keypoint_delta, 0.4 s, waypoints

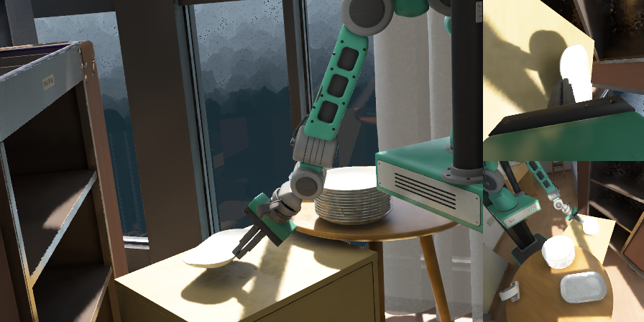R -62 608 1438, -63 71 31, -64 -70 32, 3. Camera 1234, -3 26 96, 100 10 0

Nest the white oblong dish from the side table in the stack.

R484446610533496552545502557
